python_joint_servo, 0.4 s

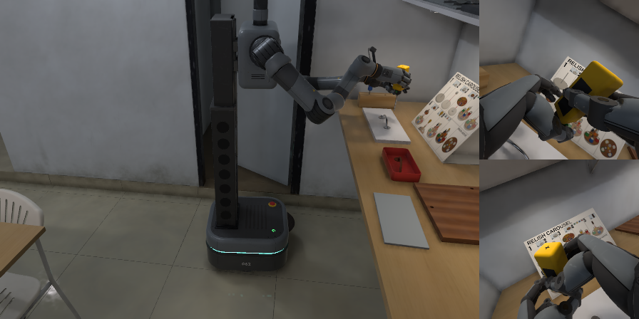R joints 41 27 -49 99 -11 -66 132, 693 -23 248, 63 60 -49, 71 -70 7, 35, tips 24 19 124, 26 71 125, 6 70 124, -14 68 121. L joints 24 15 -32 93 -10 -38 115, 703 -8 192, 52 -77 -37, -83 -56 0, 68, tips 16 -4 123, 27 -89 125, 6 -89 125, -13 -40 66. Torso joints 679. Base. Camera 48 -1632 702, -5 88 -48, 100 5 -1
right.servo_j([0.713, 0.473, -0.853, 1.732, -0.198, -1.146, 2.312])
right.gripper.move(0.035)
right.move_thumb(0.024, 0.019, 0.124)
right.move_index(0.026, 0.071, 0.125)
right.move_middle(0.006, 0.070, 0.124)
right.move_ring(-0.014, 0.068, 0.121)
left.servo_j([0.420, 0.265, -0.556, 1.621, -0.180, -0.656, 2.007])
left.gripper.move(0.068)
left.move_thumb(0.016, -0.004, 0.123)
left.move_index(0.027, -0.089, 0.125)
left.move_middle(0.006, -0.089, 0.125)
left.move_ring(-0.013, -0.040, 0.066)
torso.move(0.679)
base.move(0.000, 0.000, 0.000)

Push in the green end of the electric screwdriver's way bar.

right.servo_j([0.712, 0.476, -0.852, 1.739, -0.194, -1.152, 2.308])
right.gripper.move(0.021)
right.move_thumb(0.025, 0.049, 0.116)
right.move_index(0.024, 0.053, 0.120)
right.move_middle(0.006, 0.061, 0.121)
right.move_ring(-0.014, 0.064, 0.120)
left.servo_j([0.407, 0.259, -0.559, 1.641, -0.192, -0.669, 2.008])
left.gripper.move(0.065)
left.move_thumb(0.017, -0.007, 0.124)
